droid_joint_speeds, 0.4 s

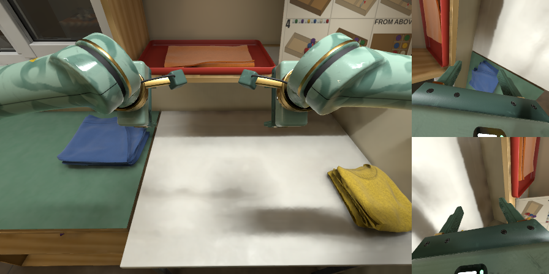R joints 103 44 -84 131 90 -112 32, 502 -152 1112, 71 0 -70, 70 0 71, 81. L joints 96 38 -77 128 93 -122 36, 502 130 1111, 71 1 -71, -71 0 -71, 81. Torso joints 324. Base. Head 0 46. Camera 152 0 1361, 70 0 -72, 0 -100 0

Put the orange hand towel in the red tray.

[-0.24, 0.25, -0.09, 0.19, -0.16, 0.12, -0.06, 0.22, -0.27, 0.26, -0.06, 0.20, -0.16, 0.17, -0.09, 0.22, 0.000, 0.000, 0.000, 0.000, 0.00, 0.00]
